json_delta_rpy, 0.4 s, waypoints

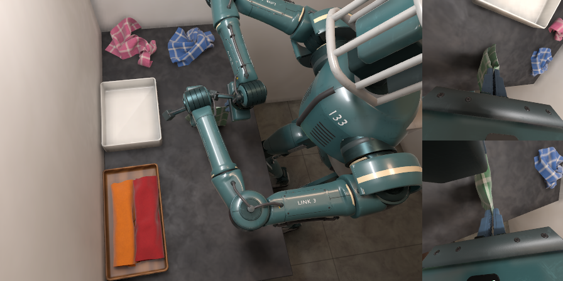R 319 -139 161, 12 -37 -92, 2 -93 38, 6. L 424 -135 162, -6 -37 -93, 1 -93 37, 2. Camera 511 372 1063, -12 -40 -91, -99 15 6

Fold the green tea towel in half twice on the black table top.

{"right": {"position": {"x": -0.4, "y": 22.8, "z": -7.4}, "rotation": {"roll": -0.9, "pitch": -0.3, "yaw": 0.0}, "grip": 0.06}, "left": {"position": {"x": 0.0, "y": 22.6, "z": -6.7}, "rotation": {"roll": -1.0, "pitch": -0.2, "yaw": 0.0}, "grip": 0.00}}
